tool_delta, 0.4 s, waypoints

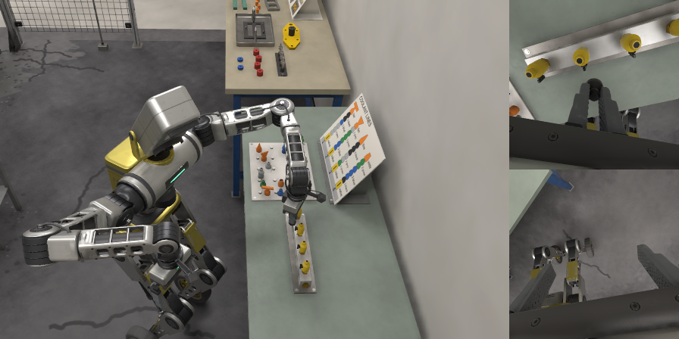R -177 1099 677, 0 100 0, -50 0 -86, 110. L 180 1275 1069, 0 100 1, -44 1 -90, 14. Base. Camera 2193, 2 70 72, 100 -3 0

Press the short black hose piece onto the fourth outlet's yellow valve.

R500500500500500500500 L580587493500501510486 B500500500
